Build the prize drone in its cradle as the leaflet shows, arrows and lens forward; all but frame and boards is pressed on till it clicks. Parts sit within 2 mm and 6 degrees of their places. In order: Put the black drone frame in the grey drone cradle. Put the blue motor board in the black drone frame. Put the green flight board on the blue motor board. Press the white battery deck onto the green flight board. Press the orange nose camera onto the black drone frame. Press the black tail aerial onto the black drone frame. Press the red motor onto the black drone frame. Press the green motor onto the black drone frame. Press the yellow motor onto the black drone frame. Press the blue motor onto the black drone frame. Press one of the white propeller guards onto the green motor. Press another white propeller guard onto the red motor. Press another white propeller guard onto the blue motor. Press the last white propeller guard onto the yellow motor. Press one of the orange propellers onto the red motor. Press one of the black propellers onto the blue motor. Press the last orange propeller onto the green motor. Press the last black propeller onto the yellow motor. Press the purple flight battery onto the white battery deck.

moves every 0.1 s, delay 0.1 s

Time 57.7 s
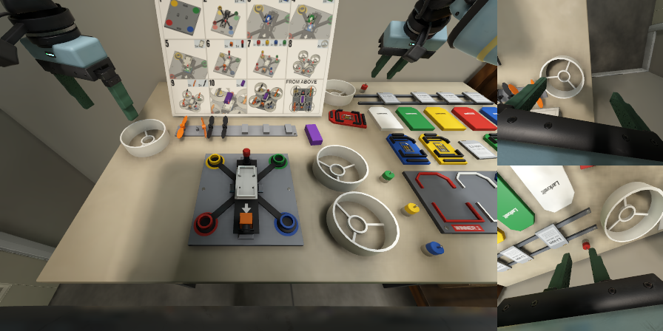C552 R598562384510592538403501525030e602527288 L430558332500600500406500535110e381517273 E500552

R497511524
R498517514502501500500
R499513507
R499505503
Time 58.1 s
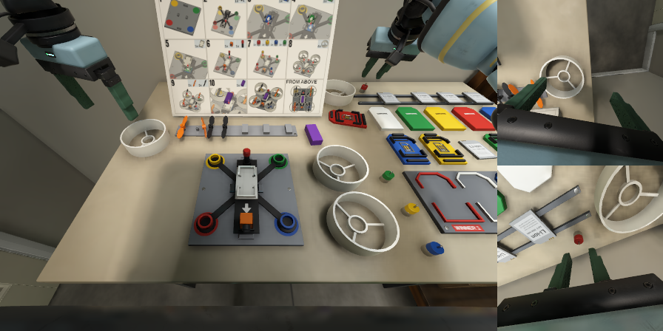C552 R597568391511591540404500527030e593530292 L430558332500600500406500535110e381517273 E500552

R498500501
hold
hold
hold
R500508498
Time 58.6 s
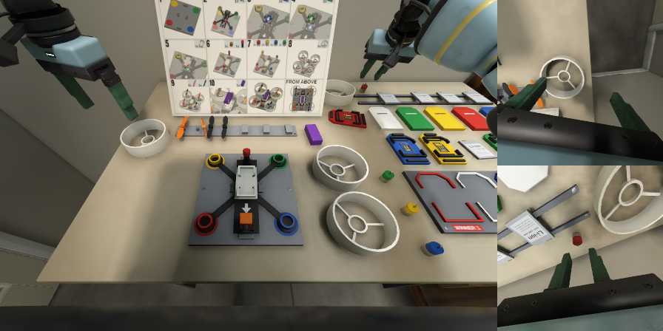C552 R597568391511591541404500527030e592530292 L430558332500600500406500535110e381517273 E500552

R500515497501500500500
R500518498
R500515499
R499509500
